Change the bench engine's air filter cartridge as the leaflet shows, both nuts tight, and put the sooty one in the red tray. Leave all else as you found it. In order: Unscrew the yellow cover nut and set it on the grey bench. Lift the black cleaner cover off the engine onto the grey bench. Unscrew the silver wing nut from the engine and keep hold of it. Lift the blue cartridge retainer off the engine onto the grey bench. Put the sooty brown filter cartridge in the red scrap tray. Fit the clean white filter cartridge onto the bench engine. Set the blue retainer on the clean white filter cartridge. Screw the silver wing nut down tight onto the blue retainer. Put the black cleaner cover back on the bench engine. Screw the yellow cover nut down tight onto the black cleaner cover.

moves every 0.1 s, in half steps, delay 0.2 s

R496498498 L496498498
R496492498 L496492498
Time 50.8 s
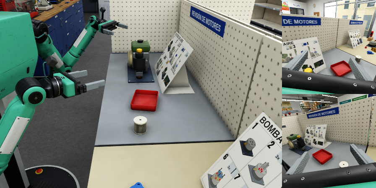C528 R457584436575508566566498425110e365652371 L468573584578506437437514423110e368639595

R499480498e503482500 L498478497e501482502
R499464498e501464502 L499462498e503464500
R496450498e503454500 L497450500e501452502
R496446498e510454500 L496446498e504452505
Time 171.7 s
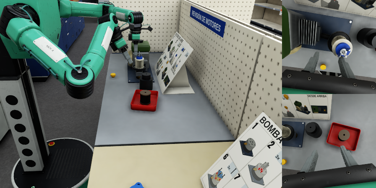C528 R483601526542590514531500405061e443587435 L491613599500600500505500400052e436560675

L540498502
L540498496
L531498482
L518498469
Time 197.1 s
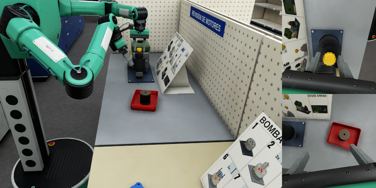C528 R482601526542590514531501405110e442587434 L497606589500600500401500489045e444556666

L496498500500388500500
L498498500502388498500
L498498500502388498500
L498498500500388498500
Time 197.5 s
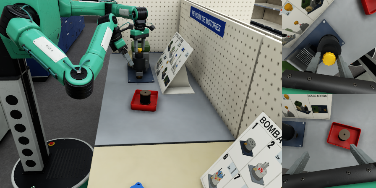C528 R483601526542590514531501405110e442587434 L496606589500600500432500426045e444556666

L498498502500388498500
L498498502502388498500
L498496500502388500500
L496498500500388500500
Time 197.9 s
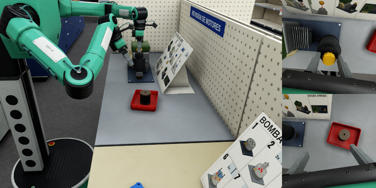C528 R483601526542590514531501405110e442587434 L496605589500600500518500402045e444558665

L496498500500388498500e502504496
L498498500502388498500
L498498500502388498500
L498498500500390500500
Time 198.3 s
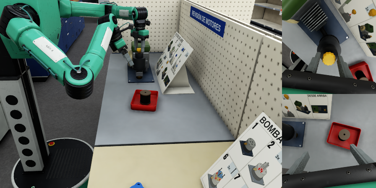C528 R483601526542590514531501405110e442587434 L496605589500600500578500437045e443559665

L498498500500404500460
L498498500500478500460
L498498500500560500460
L500498502500604500500
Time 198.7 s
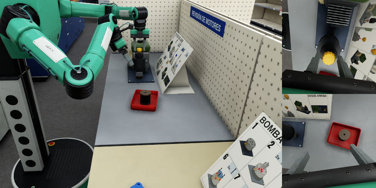C528 R482601526542590514531501405110e442587434 L496605589499600500599501513034e444561665

L500498502498614500500
L500498502498614500500
L500498502500612502500
L500498500500614502500
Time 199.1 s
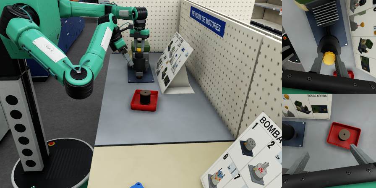C528 R482601526542590514531501405110e442587434 L496605589500600500588500453032e444560665

L500498500498614502500
L500498500500614502500
L500498500500614502500e504486496
L500498500500614502500
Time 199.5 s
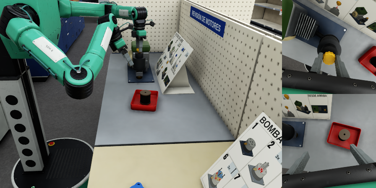C528 R482601526542590514531501405110e442587434 L496605589500600500526500404032e444558665

L500498500498614502500
L500498500498614502500
L500498500498612502500
L500498500498614502500
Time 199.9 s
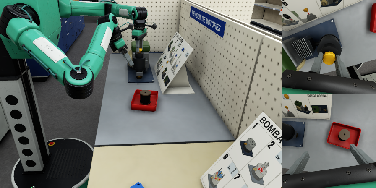C528 R482601526542590514531501405110e442587434 L496605589500600501439500421032e444556665

L500498498498612502500
L500498498498614502500
L500498498498614504500
L500500498498614504500
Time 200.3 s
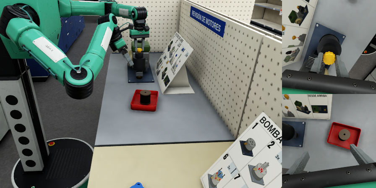C528 R482601526542590514531501405110e442587434 L496605589501600501402501480032e444555666

L498498500500614504500
L498498500500612504500
L498498500500612504500
L498500500500612504500
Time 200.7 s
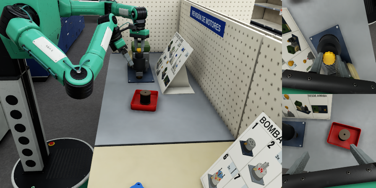C528 R482601526542590514531501405110e442587434 L496605589501600500425501566032e444554666

L498500500500612502500e504490494
L498500500502612502500
L498500500502612502500
L498500500500612502500
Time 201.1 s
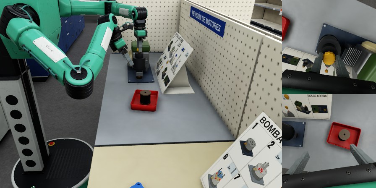C528 R482601526542590514531501405110e442587434 L496606589500600500497500600032e444553666

L498500500500606502500
L498500500502568502500
hold
L498498502500504500500
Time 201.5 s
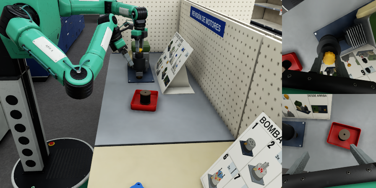C528 R482601526542590514531501405110e442587434 L496606589500600500567500574032e444552666

hold
hold
L498498500500454500513
L498498500500408498500
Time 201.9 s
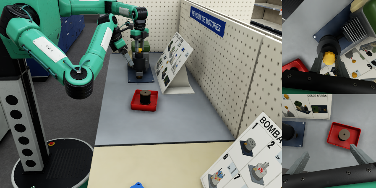C528 R483601526542590514531501405110e442587434 L496606589500600500571500571032e444552666

L498498500502388498500
L498500502502388500500
L498500500500390498500
L498498500500388498500
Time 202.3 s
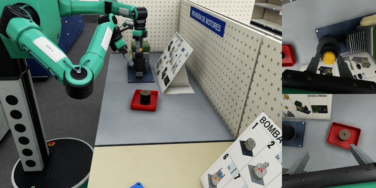C528 R483601526542590514531501405110e442587434 L496606589500600501516499599045e444553665

L498498500500388498500
L498498500500388498500e502502496
L496498500500388498500
L496496500500388498500
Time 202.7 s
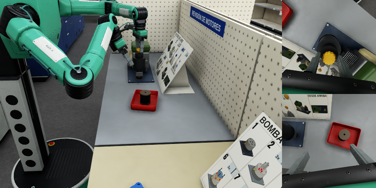C528 R482601526542590514531501405110e442587434 L497606589500600500439500579045e444554666

L498498500500388500500
L498498500500388500500
L498500500502388498500
L498498500502388498500
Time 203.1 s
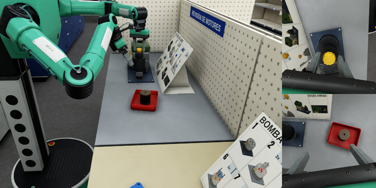C528 R482601526542590514531501405110e442587434 L496606589500600500400500509045e444555666

L498498500500388498500e500500500
L498498500500388498500
L496498500500388498500
L496498500500390500500
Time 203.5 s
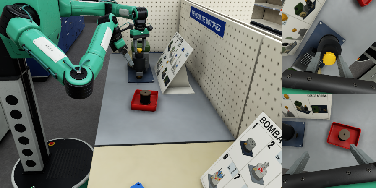C528 R483601526542590514531501405110e442587434 L497606589500600500425500433045e444556666

L498498502502388500500
L498498500502388500500
L498498500502388498500
L498498500502388498500
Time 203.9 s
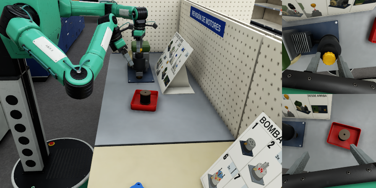C528 R482601526542590514531501405110e442587434 L496606589499600500498500400045e444557665

L498498500500388498500
L498498500500390498500
L496500502502388498500
L498498500502388498500
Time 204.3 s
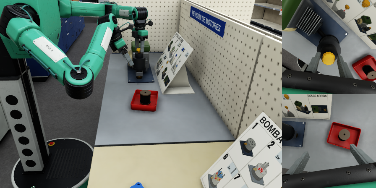C528 R483601526542590514531501405110e442587434 L497605589500600500564500423045e444559665

L498498500500388498500e502504496
L498498500500404500460
L498498502500478500460
L498498500500562500463
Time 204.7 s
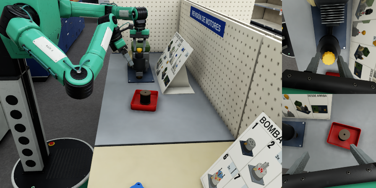C528 R483601526542590514531501405110e442587434 L496606589500600500600500494045e443560665

L500498500500604500500
L500498500498614502500
L500498500498614502500
L500498500500614502500
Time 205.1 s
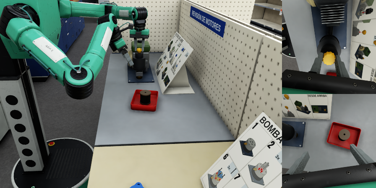C528 R482601526542590514531501405110e442587434 L496606589500600501596500472032e444560665

L500498500500614500500
L500498500500614502500
L500498500500614502500
L500498500498612502500
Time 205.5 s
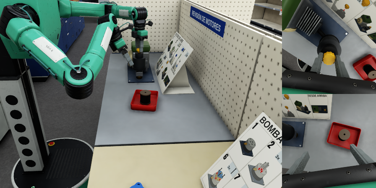C528 R482601526542590514531501405110e442587434 L496606589500600500546500411032e444558665

L500498500498612502500
L500498500498614502500
L500498500498614502500
L500498500498614502500e502492498
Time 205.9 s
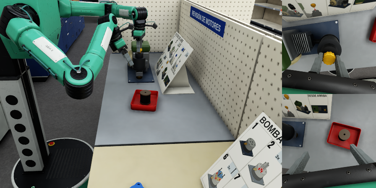C528 R482601526542590514531501405110e442587434 L496606589500600501466501406032e444557665

L500498500498614502500
L500498500498612502500
L500498500498612504500
L500498500498614504500
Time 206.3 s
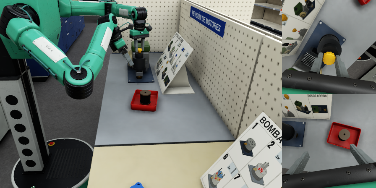C528 R482601526542590514531501405110e442587434 L496606589501600501405501470032e444555666

L500498500500614504500
L498498500500614504500
L498498500500614504500
L498498500500614504500
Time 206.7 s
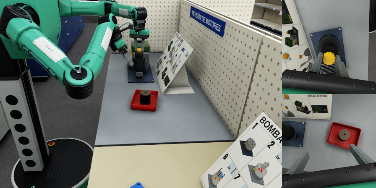C528 R482601526542590514531501405110e442587434 L496606589501600500413501549032e444554666

L498498500500612502500
L498498500500612502500e504490494
L498498500500612502500
L498498500500612502500
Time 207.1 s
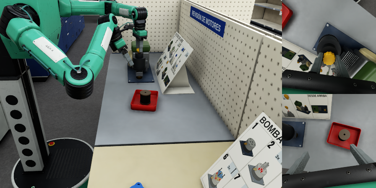C528 R483601526542590514531501405110e442587434 L496606589500600500468500595032e444554666

L498498500500610502500
L498498500500606502500
L498498500500566500500
L498498500500526500500
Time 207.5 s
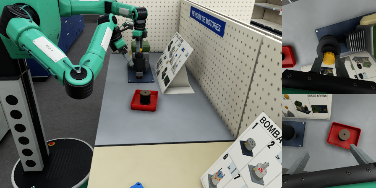C528 R482601526542590514531501405110e442587434 L496606589500600500547500588032e444552666

hold
hold
L498498500500454500513
L498498500500408500500
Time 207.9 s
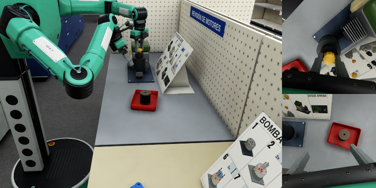C528 R483601526542590514531501405110e442587434 L496606589500600500571500570032e444552666

L498498500500388500500
L498500502500388498500
L498500502502388498500
L498498500502388500500e502502496
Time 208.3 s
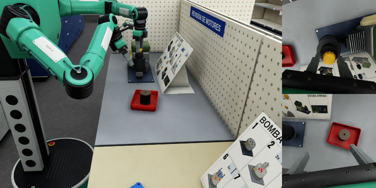C528 R483601526542590514531501405110e442587434 L496606589500600500516500599045e444553666

L498498498500388498500
L498498500500388498500
L496498500500388498500
L498498500500388498500
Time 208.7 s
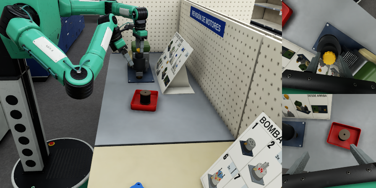C528 R483601526542590514531501405110e442587434 L497606589500600500439500579045e444554666

L498498500500388498500
L498498500500388500500e502502496
L496498502500388500500
L496498500502388498500
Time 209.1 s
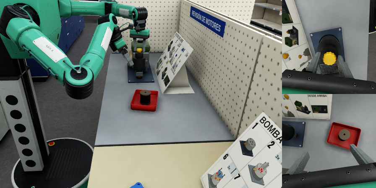C528 R482601526542590514531501405110e442587434 L497606589500600500402500519045e444555666

L498498500502388498500
L498498500500388498500
L498498500500388498500
L498498500502388500500
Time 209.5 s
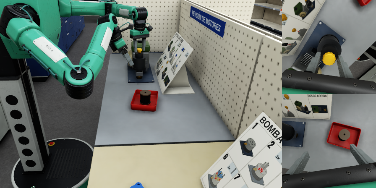C528 R482601526542590514531501405110e442587434 L497606589500600500425500434045e444556666

L498498500502388500500
L498500500500388498500
L496498500500388498500
L496498502502388498500e502502496
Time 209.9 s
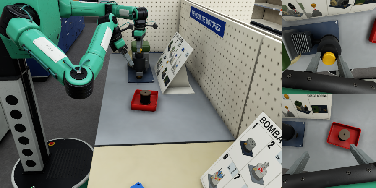C528 R483601526542590514531501405110e442587434 L497606589499600500498500400045e444558665

L498498502502390498500
L498498500500388498500
L498498500500388500500
L498498500500388500500
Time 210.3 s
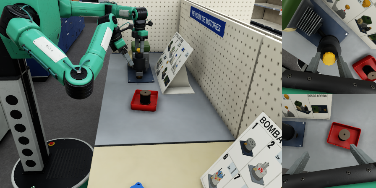C528 R482601526542590514531501405110e442587434 L496606589500600500564500423045e444558665

L498498500502390498500
L498498500502404498460
L498498500500480500460
L498498500500560502463
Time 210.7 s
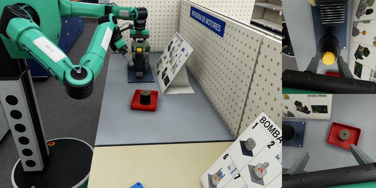C528 R483601526542590514531501405110e442587434 L496606589500600501600500503045e443561665

L500498500500602502500
L500498500498612502500
L500498500498616502500
L500498500500616502500e502486500
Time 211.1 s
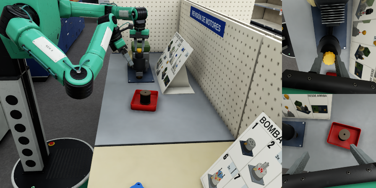C528 R482601526542590514531501405110e442587434 L496606589500600501593500464033e443560665

L500498500500614502500
L500500500500614502500
L500500500500614502500
L500500500500614502500
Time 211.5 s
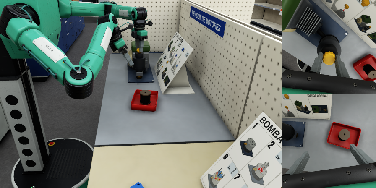C528 R482601526542590514531501405110e442587434 L496606589501600500536500407033e443558666

L500500500500614502500
L500500500500614502500
L500500500500614502500
L500500500500614502500
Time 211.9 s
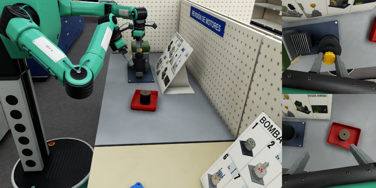C528 R482601526542590514531501405110e442587434 L496606589500600500466500406033e444557666

L500500500500614502500
L500500500498612502500
L500500500498614502500
L500500500500614504500
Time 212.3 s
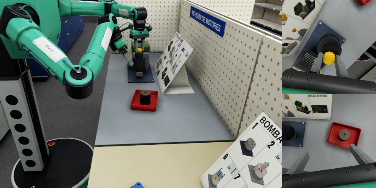C528 R482601526542590514531501405110e442587434 L496606589501600501405501470032e444555666

L500500500500614504500
L498500500500614504500
L498500500500614504500
L498500500500614504500e504492494
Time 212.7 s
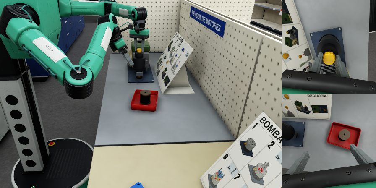C528 R482601526542590514531501405110e442587434 L496606589501600500413501549032e444555666

L498500500500614504500
L498500500500614504500
L498500500502612502500
L498500500500612502500
